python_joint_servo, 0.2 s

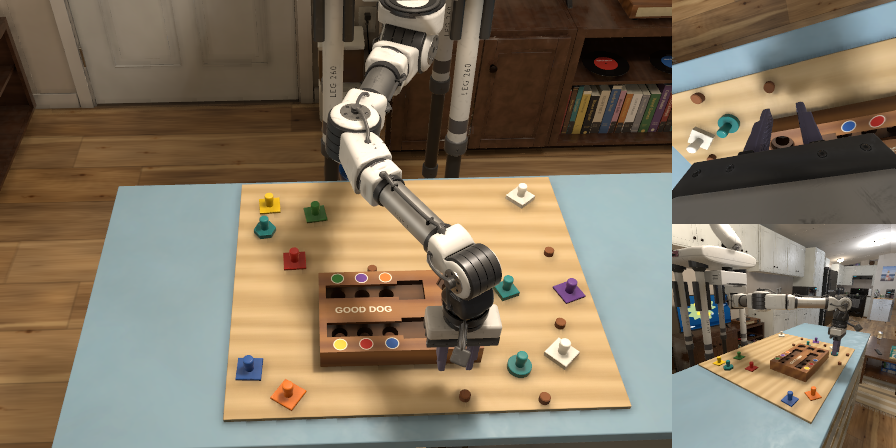R joints 27 95 -93 58 96 -90 31, 902 22 84, -1 1 -100, 0 -100 -1, 34. Torso joints 612. Base. Camera 1589 -194 1093, -71 2 -71, 3 100 0
arm.servo_j([0.475, 1.655, -1.616, 1.012, 1.674, -1.579, 0.535])
arm.gripper.move(0.034)
torso.move(0.612)
base.move(0.000, 0.000, 0.000)

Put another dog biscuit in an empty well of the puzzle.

arm.servo_j([0.381, 1.615, -1.628, 0.879, 1.643, -1.552, 0.495])
